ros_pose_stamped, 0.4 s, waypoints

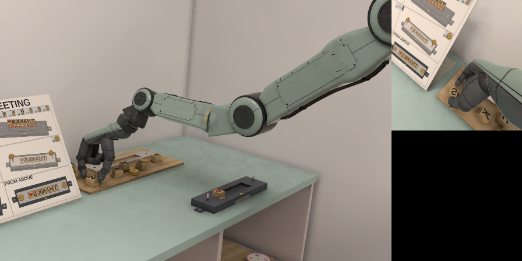R 827 150 45, -7 25 -96, 96 27 0, 21, tips 20 28 148, 20 85 150, 8 52 90, -13 49 80. Base. Camera -299 1103 585, 60 -75 -26, -76 -64 8
pose: {position: {x: 0.8269, y: 0.1498, z: 0.0449}, orientation: {x: -0.598, y: -0.790, z: -0.079, w: 0.106}}
gripper: {position: 0.0211}
thumb: {thumb_x: 0.0198, thumb_y: 0.0284, thumb_z: 0.1483}
index: {index_x: 0.0201, index_y: 0.0851, index_z: 0.1496}
middle: {middle_x: 0.0082, middle_y: 0.0519, middle_z: 0.0896}
ring: {ring_x: -0.0134, ring_y: 0.0485, ring_z: 0.0799}
base: {forward: 0.0000, left: 0.0000, turn_left: 0.000}

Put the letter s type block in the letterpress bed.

pose: {position: {x: 0.8268, y: 0.1524, z: 0.0353}, orientation: {x: -0.599, y: -0.790, z: -0.079, w: 0.106}}
gripper: {position: 0.0146}
thumb: {thumb_x: 0.0199, thumb_y: 0.0330, thumb_z: 0.1483}
index: {index_x: 0.0202, index_y: 0.0812, index_z: 0.1496}
middle: {middle_x: 0.0081, middle_y: 0.0520, middle_z: 0.0898}
ring: {ring_x: -0.0132, ring_y: 0.0484, ring_z: 0.0795}
base: {forward: -0.0003, left: 0.0000, turn_left: 0.000}
